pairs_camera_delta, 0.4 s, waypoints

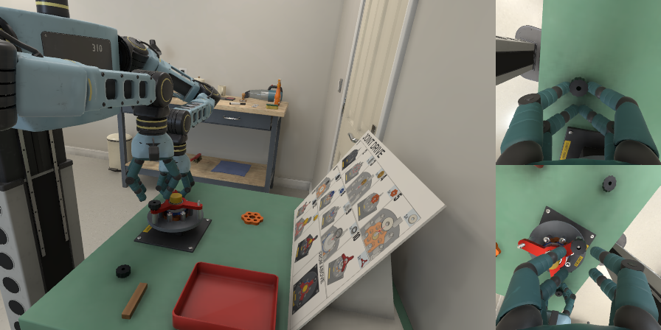R -207 57 631, -8 94 34, -94 4 -34, 33, tips 19 -24 131, 19 25 131, -19 24 131, -19 -24 131. L -212 91 830, -9 93 34, 100 7 7, 20, tips 19 18 131, 19 -18 131, -19 -6 127, -19 7 127. Base. Camera 403, 9 -94 -34

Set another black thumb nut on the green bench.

R: position x=-2 y=+18 z=+5 rotation rx=+0.0 ry=+0.4 rz=+0.2 grip=-6 thumb thumb_x=+0 thumb_y=+5 thumb_z=+0 index index_x=+0 index_y=-5 index_z=+0 middle middle_x=+0 middle_y=-4 middle_z=+0 ring ring_x=+0 ring_y=+4 ring_z=+0 | L: position x=+0 y=+1 z=+1 grip=+7 thumb thumb_x=+0 thumb_y=+5 thumb_z=+0 index index_x=+0 index_y=-5 index_z=+0 middle middle_x=+0 middle_y=-4 middle_z=+0 ring ring_x=+0 ring_y=+4 ring_z=+0 | base forward=+0 left=+0 turn_left=+0.0
